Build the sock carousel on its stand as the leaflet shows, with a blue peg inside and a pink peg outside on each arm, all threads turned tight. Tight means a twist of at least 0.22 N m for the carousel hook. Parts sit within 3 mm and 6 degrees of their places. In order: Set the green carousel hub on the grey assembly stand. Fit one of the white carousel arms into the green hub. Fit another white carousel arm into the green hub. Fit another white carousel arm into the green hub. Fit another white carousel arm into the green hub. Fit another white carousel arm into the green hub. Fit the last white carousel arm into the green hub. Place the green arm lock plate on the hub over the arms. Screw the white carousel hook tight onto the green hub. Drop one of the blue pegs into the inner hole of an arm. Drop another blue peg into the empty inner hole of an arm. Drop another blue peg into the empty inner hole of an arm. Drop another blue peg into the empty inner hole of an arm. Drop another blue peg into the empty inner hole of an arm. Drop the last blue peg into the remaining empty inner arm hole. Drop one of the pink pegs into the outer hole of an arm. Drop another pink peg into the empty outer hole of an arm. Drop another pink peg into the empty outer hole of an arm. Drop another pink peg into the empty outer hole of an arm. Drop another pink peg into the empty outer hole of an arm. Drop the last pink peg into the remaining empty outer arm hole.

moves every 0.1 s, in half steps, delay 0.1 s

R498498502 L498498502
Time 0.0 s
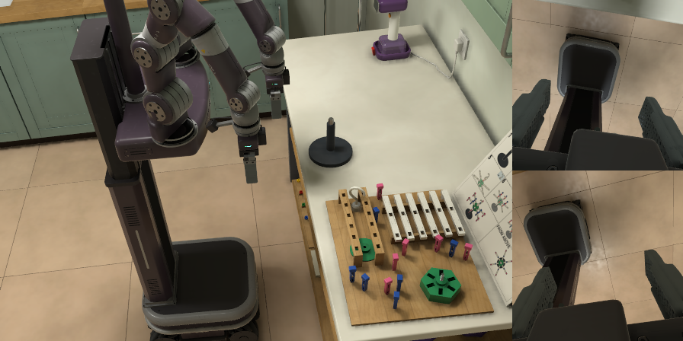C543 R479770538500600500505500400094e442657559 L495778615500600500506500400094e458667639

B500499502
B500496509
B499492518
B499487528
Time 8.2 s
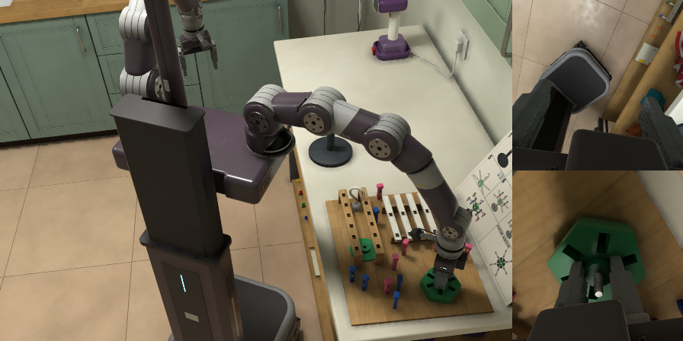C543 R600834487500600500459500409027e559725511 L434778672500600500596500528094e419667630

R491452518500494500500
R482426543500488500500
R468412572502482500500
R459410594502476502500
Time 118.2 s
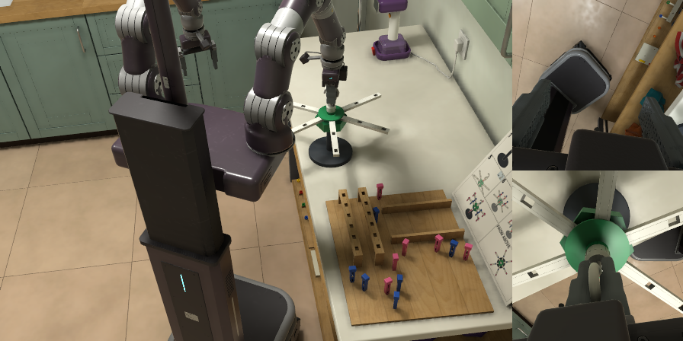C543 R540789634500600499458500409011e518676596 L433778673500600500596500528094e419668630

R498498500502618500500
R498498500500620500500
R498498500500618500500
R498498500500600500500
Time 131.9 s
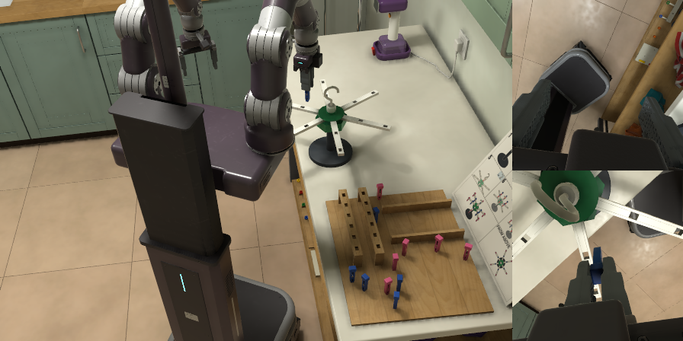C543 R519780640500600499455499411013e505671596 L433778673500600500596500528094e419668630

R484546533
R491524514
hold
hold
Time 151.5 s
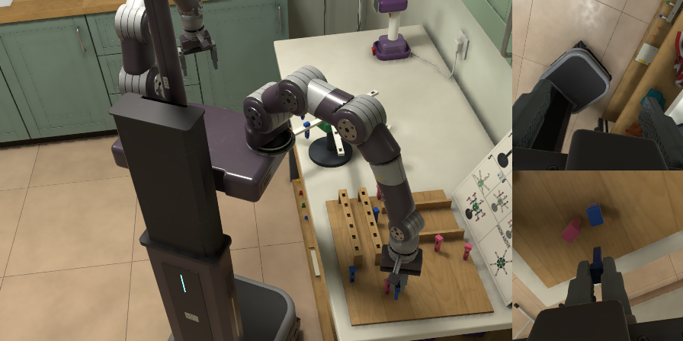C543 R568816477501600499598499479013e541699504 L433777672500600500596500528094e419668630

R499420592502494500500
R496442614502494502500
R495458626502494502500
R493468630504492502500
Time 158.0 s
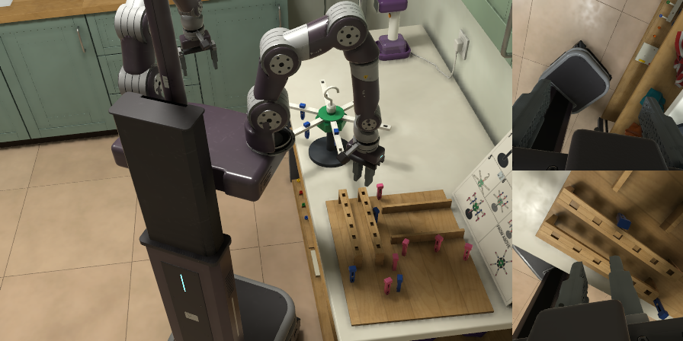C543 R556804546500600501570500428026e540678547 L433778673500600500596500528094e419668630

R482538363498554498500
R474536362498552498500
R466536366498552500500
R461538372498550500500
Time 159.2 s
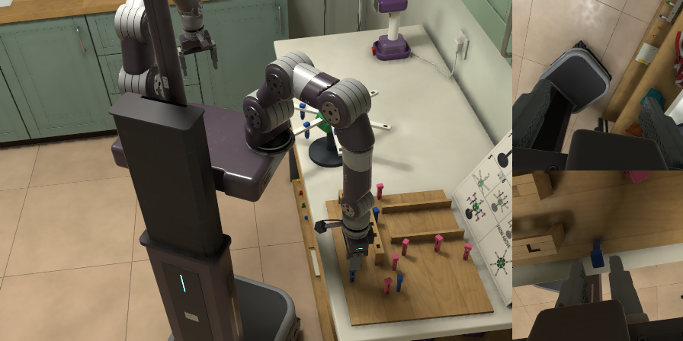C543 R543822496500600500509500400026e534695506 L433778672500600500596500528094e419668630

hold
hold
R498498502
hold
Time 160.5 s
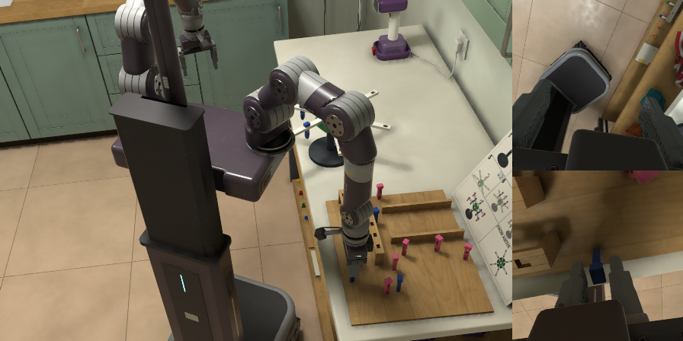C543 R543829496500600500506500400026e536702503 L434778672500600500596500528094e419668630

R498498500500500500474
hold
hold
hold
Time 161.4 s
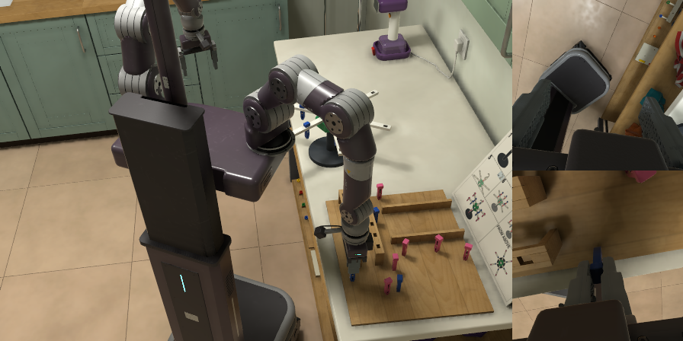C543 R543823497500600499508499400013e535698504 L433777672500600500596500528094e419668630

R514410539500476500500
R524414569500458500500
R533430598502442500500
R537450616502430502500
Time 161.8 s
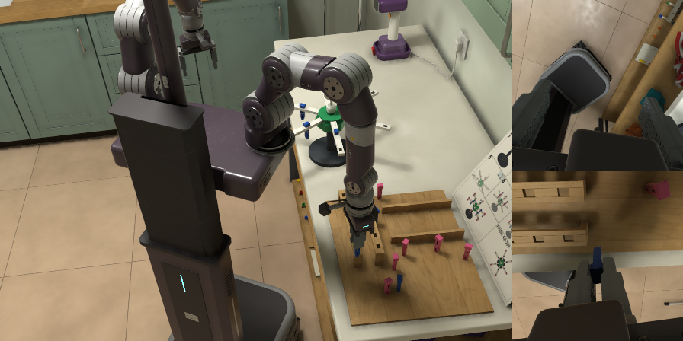C543 R548808510501600499534498406013e536682519 L433778672500600500596500528094e419668630

R537462624502424502500
R537466624502422500500
R533468626502422500500
R529468628502422500500
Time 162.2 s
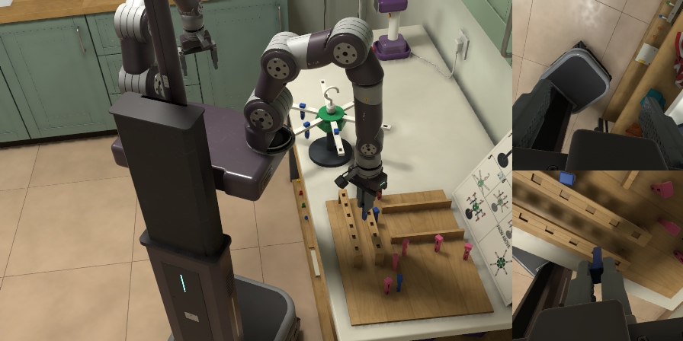C543 R556801535501600499578499438013e539675540 L434778673500600500596500528094e419668630

R525468630502422500500
R521468631504422502500
R519468631504422502500
R517468631504422500500
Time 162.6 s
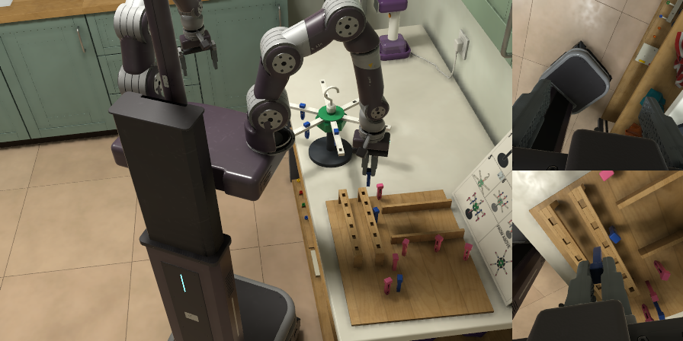C543 R561794563500600498599499489013e537671559 L433778673500600500596500528094e419668630

R515468631504422500500
R511468633504422502500
R505468632504422502500
R503468632504422500500
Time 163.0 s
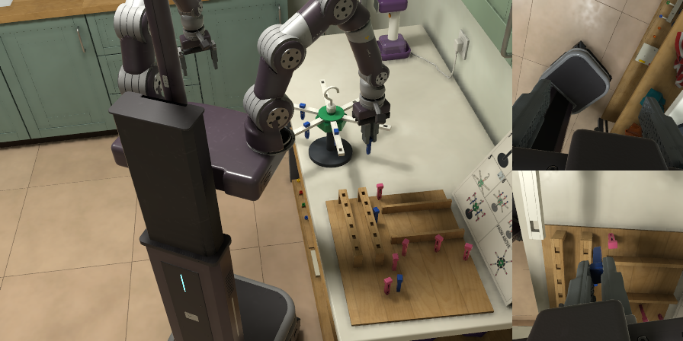C543 R564787594501600499587500550013e532670573 L434778673500600500596500528094e419668630

R501470630504422500500
R497482624502426502500
R496494612502434502500
R495510584504452500500
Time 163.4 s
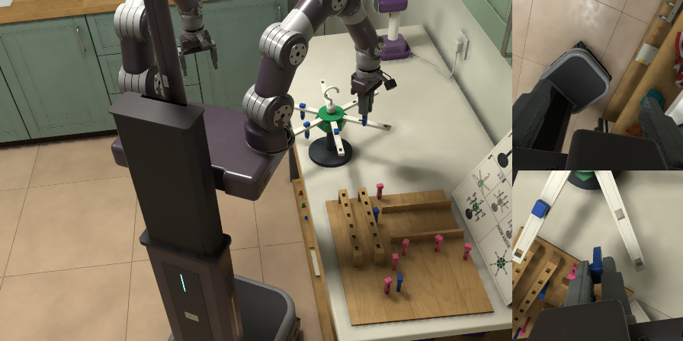C543 R563784616500600499556501583013e530673586 L433778673500600500596500528094e419668630

R495518550504470500500
R497512522502486500500
hold
hold
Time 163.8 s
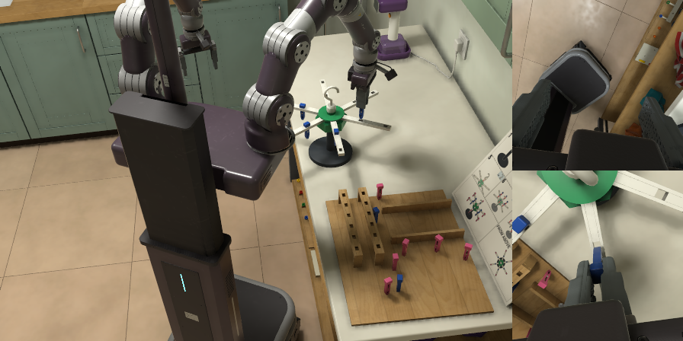C543 R563786623500600500544500590013e531676590 L433778673500600500596500528094e419668629

hold
hold
hold
R498504498
R498508498
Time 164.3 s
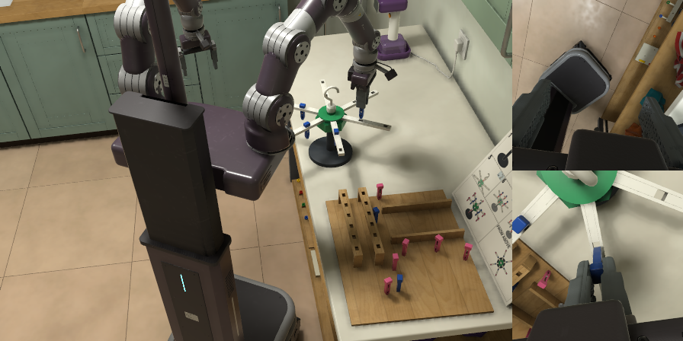C543 R563787623500600500544500590013e531676590 L433778673500600500596500528094e419668630

R498512498502500500500
R498518498
R498528498
R498538498
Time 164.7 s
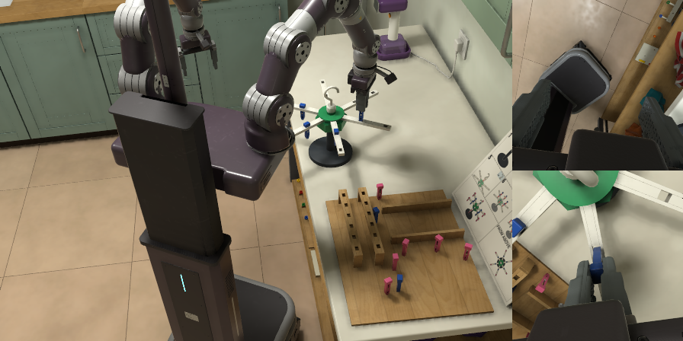C543 R563792623500600501544500590013e532679592 L433778673500600500596500528094e419668630

R498542498
R498540498
R500530500
R498520498
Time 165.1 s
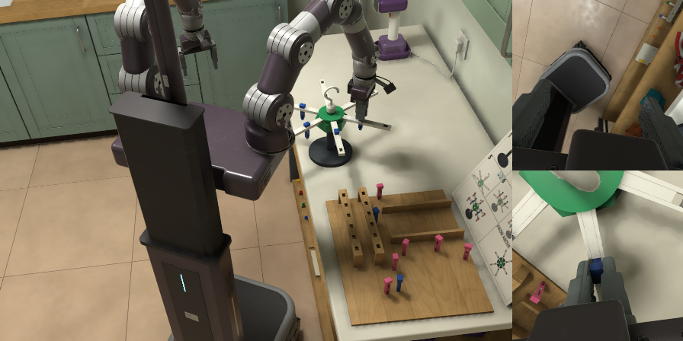C543 R563800623500600501544500590013e535684594 L433778673500600500596500528094e419668630

R498508498
hold
hold
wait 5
R498498498500500500513
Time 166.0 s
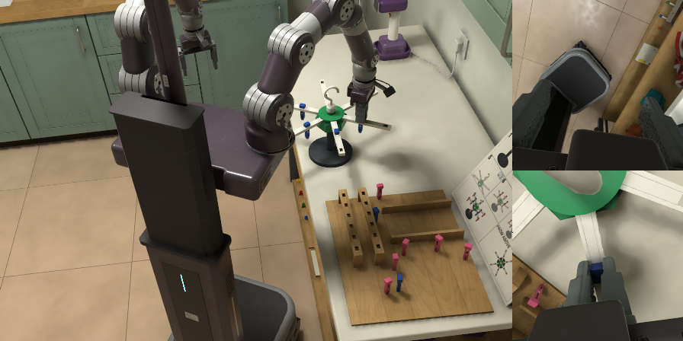C543 R563801623500600501544499590013e535685595 L433778673500600500596500528094e419668630

hold
hold
hold
R498486498
R498466496
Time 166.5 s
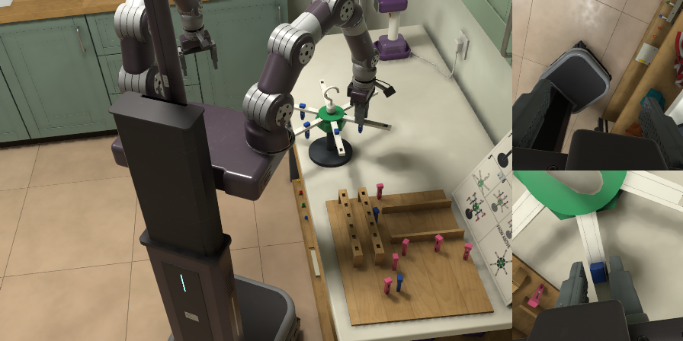C543 R563801623500600501544500590026e535685594 L433778673500600500596500528094e419668630

R500456472500514500505
R504462432500540500500
R506478396500562500500
R507498376498572500500
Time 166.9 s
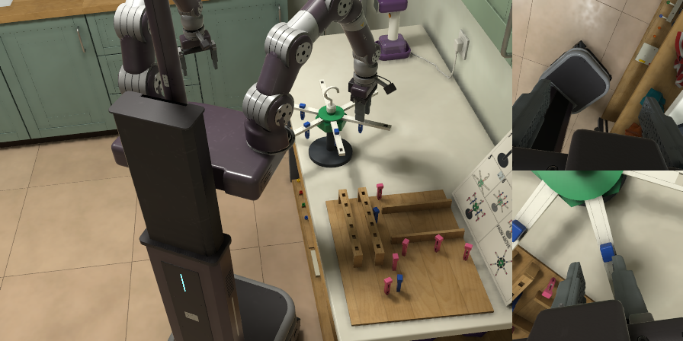C543 R563793614500600501560499580031e534677585 L433778673500600500596500528094e419668630

R507514368498576500500
R507524368498578500500
R507526370498578500500
R505526370498578500500
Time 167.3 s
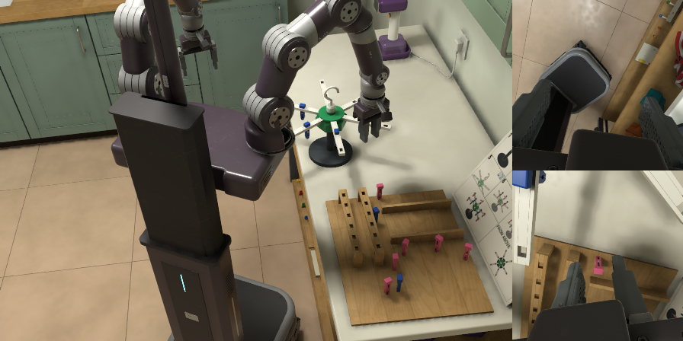C543 R565797587500600501593499537031e539676571 L433778673500600500596500528094e419668630

R505526368498578500500
R508526366496578500500
R508528366496578500500
R507528368496578500500
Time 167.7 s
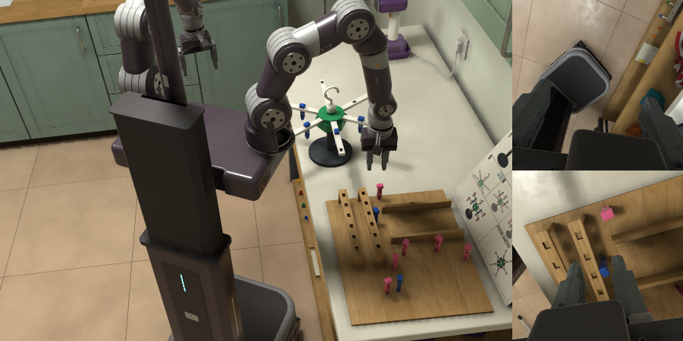C543 R567802560500600501598500481031e545679554 L433778673500600500596500528094e419668630

R505526368498578500500
R507526368498578500500
R507526368496578500500
R505526368496578500500
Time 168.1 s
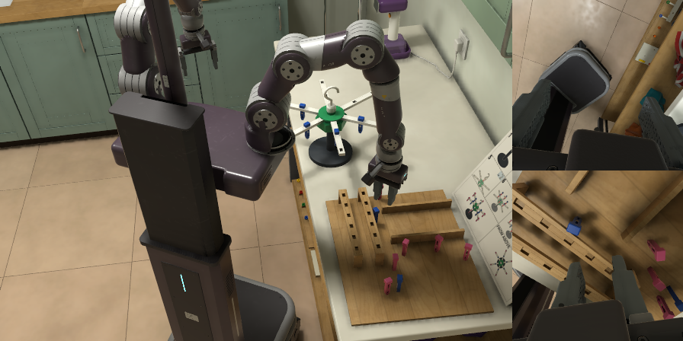C543 R570809529500600501568501427031e548685535 L434778673500600500596500528094e419668630

R507526368496578500500
R507528368498578500500
R507532374498576500500
R507534382496570500500
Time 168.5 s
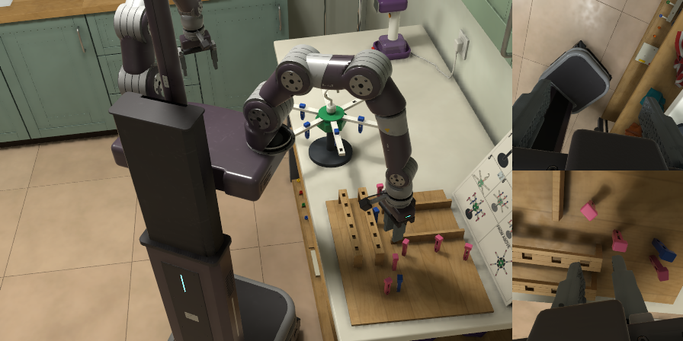C543 R571814505500600501525501403031e547694516 L434778672500600500596500528094e419668630

R505532404496556500500
R504528434496540500500
R500518462498522498500
R499508484498510498500
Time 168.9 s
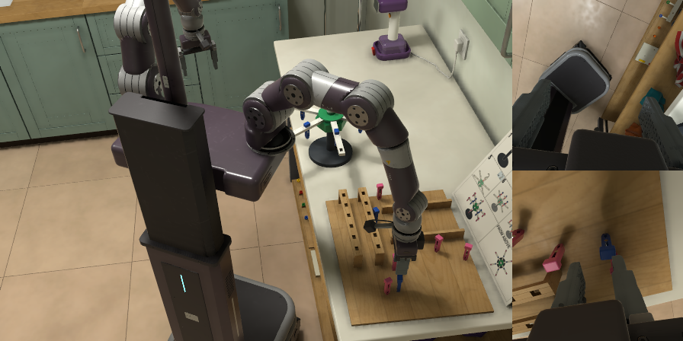C543 R573821487500600500488500401031e547702507 L434777672500600500596500528094e419668630

hold
hold
hold
hold
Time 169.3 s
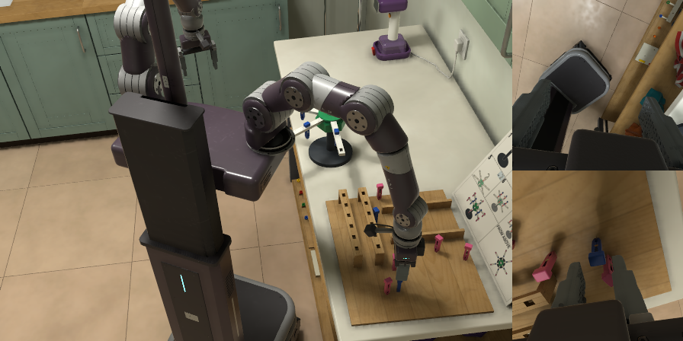C543 R573821487500600499487499401031e547702507 L434778672500600500596500528094e419668630

hold
R498498502
hold
R500500502
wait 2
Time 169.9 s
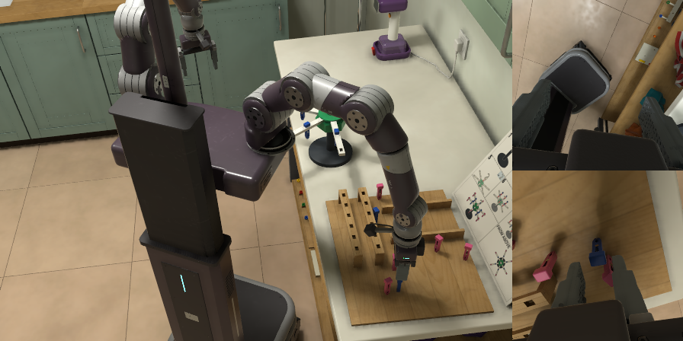C543 R573822487500600499487499401031e547702507 L433778672500600500596500528094e419668630

R498514500
R498530500500498500500
R498536500
R498528500
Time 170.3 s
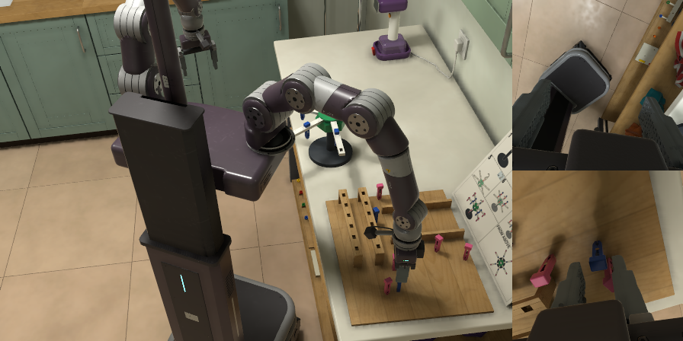C543 R573826487500600499488500401031e548707506 L433778672500600500596500528094e419668630

R496514502
hold
hold
R498498500500500500469
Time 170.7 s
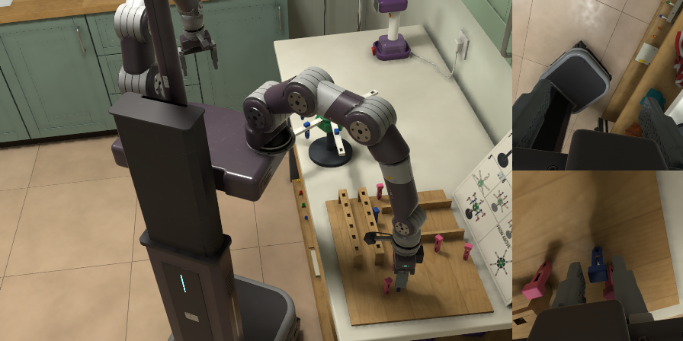C543 R572829487500600499488499401031e548709506 L433778672500600500596500528094e419668630

hold
hold
hold
hold
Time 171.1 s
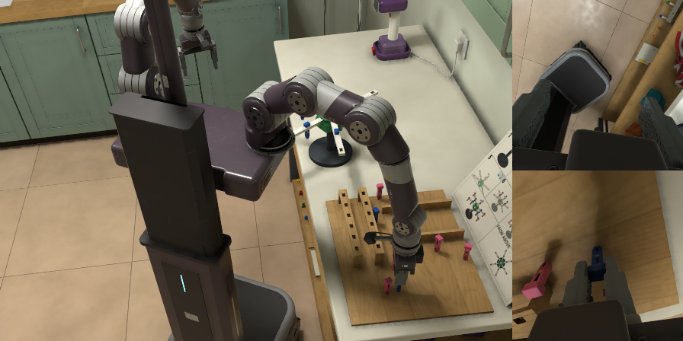C543 R573829487500600499488500401018e548709506 L433778672500600500596500528094e419668630

hold
R500478502
R500454502
R498422500
R500404508
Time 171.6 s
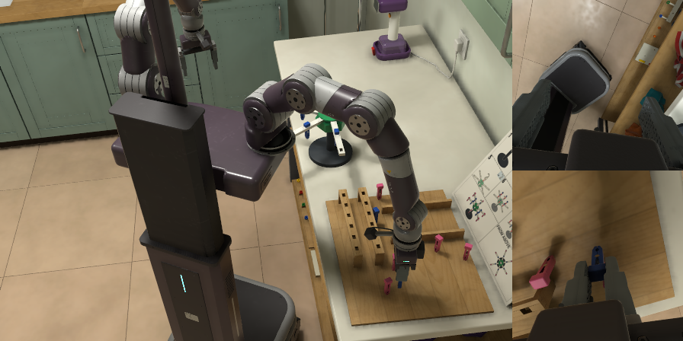C543 R573820487501600499488499401018e546701508 L434778672500600500596500528094e419668630

R518410541
R536432580500498502500
R546452607502496502500
R547462619502496500500
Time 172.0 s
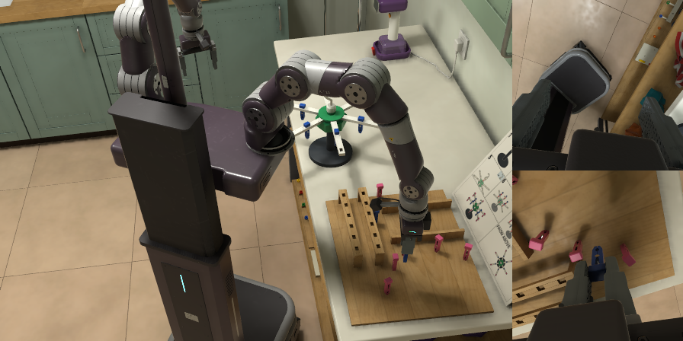C543 R579805501500600498489498401018e547688520 L433778672500600500596500528094e419668630

R545468625502496500500
R539470626502496500500
R533472626502496500500
R527472628502496500500
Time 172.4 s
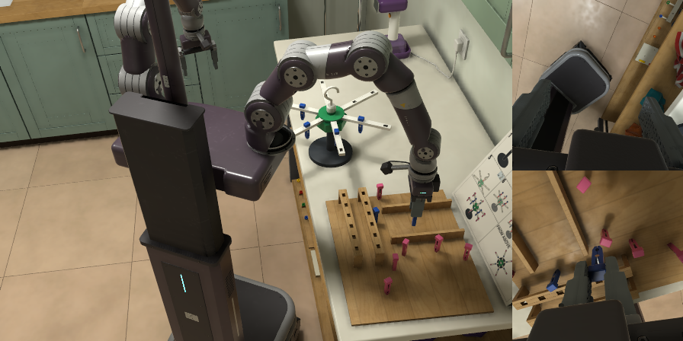C543 R588799527500600498492498400018e550683537 L434778673500600500596500528094e419668630

R521472629504496498500
R515472631504496498500
R507470631502496500500
R501470632502496500500
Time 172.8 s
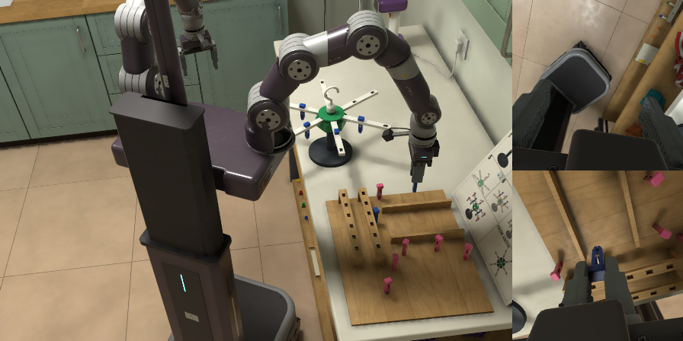C543 R591793554500600498495498400018e549680553 L434778673500600500596500528094e419668630

R493470632502496500500
R485470629502496500500
R477470629504494500500
R469470628
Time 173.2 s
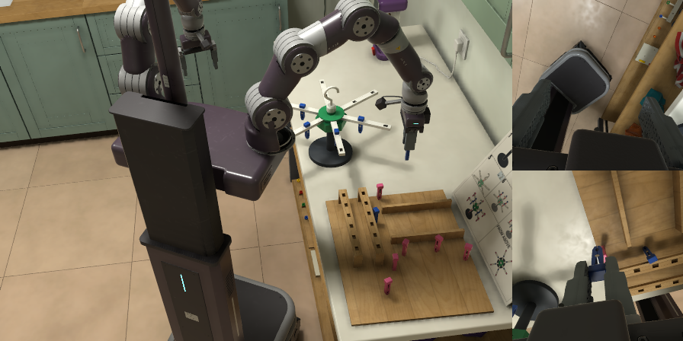C543 R589788581501600499498499400018e545677568 L434778673500600500596500528094e419668630

R461470624502496500500
R453470622502496500500
R445472621502494502500
R439476619
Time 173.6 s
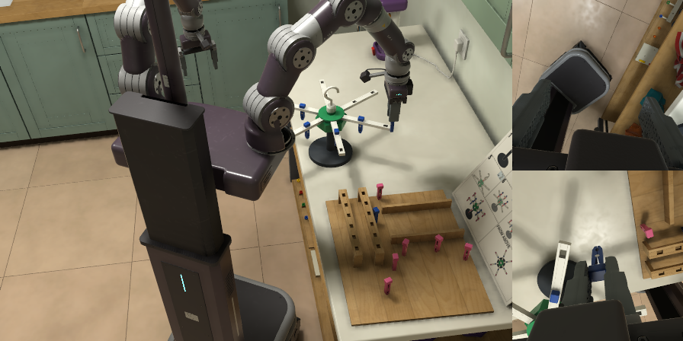C543 R580782607501600499501499400018e538675581 L433778673500600500596500528094e419668630

R433480614502496502500
R428482612502496500500
R420488608502496500500
R414494605502496500500
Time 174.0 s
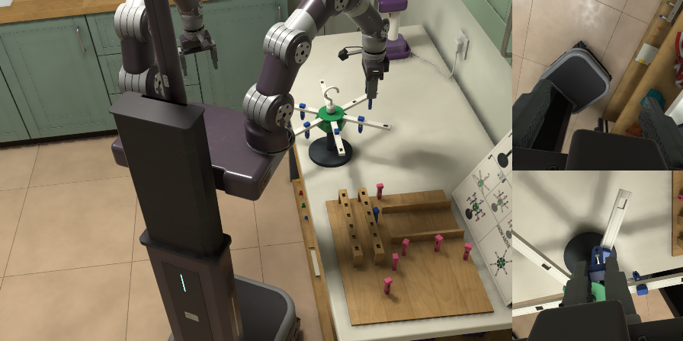C543 R565779631501600499504499400018e529676592 L433778673500600500596500528094e419668630

R410502601502496502500
R410510597502496502500
R413522585502496500500
R420528574504496500500
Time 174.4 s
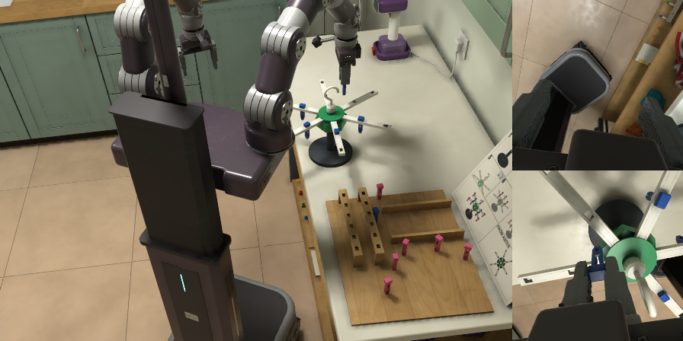C543 R545782653501600499507499400018e520680603 L433778673500600500596500528094e419668629

R439528553
R462526532
R481516513
hold
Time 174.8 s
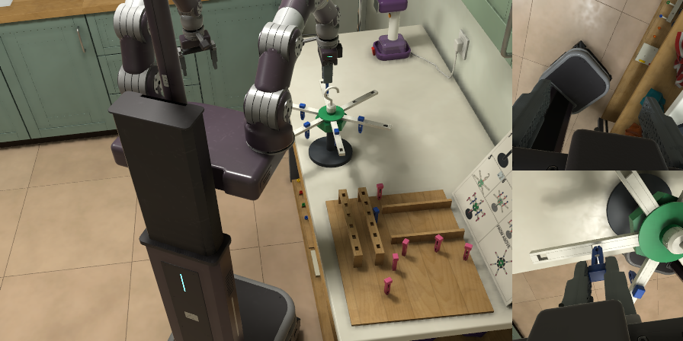C543 R538786659500600500507500400018e516684609 L433778673500600500596500528094e419668629

R500500498500500500500
hold
hold
hold
R498498498
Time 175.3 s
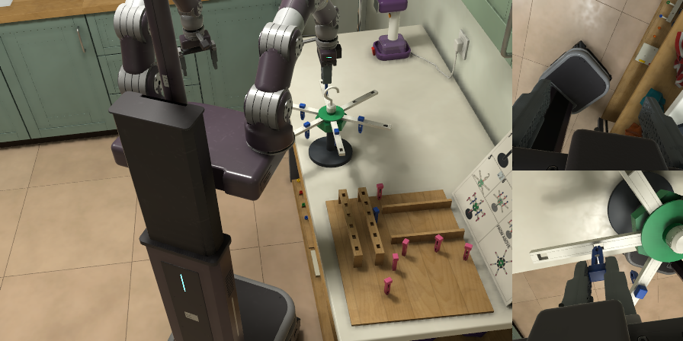C543 R538786659500600500507500400018e517685609 L433778673500600500596500528094e419668630

hold
R498496496
hold
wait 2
R498504498
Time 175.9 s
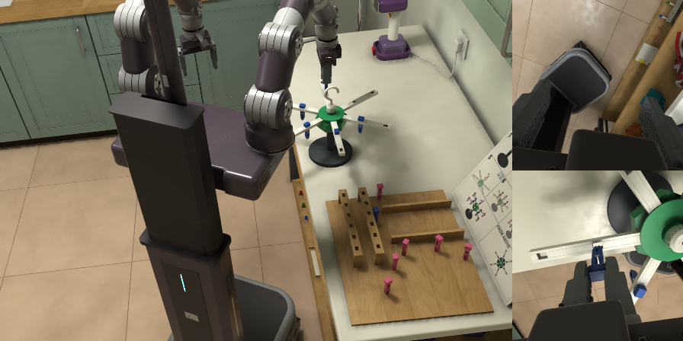C543 R538786659500600500507500400018e516684609 L433778673500600500596500528094e419668630

R498508496
R498514496
R498518498
R500528498
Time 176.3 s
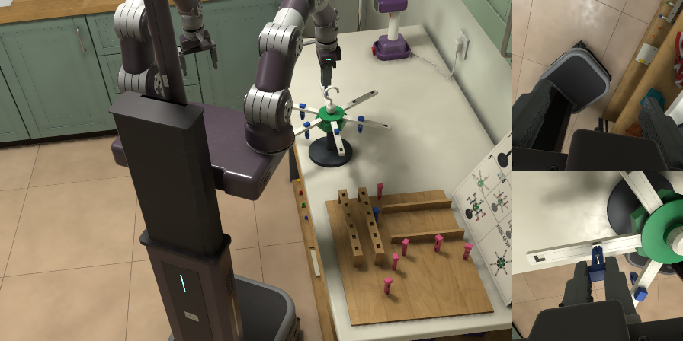C543 R537790659500600500507500400018e517686610 L433778673500600500596500528094e419668630

R500538498
R502542498
R502538498
R500530498
